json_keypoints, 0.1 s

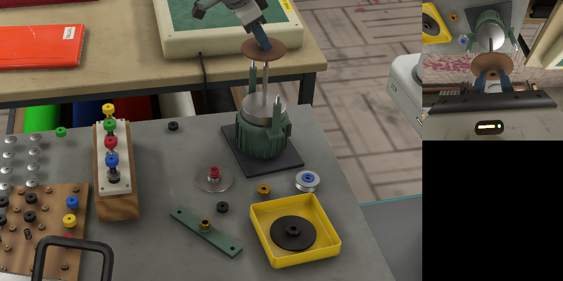R 561 34 310, -46 -2 -89, 5 -100 0, 31. Base. Camera 920 1184 1020, -16 -75 -64, -98 21 0
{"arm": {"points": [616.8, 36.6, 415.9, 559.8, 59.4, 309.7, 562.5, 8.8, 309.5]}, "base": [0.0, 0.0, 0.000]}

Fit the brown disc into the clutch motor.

{"arm": {"points": [609.0, 38.3, 403.2, 552.5, 45.4, 297.1, 553.7, 25.0, 297.0]}}
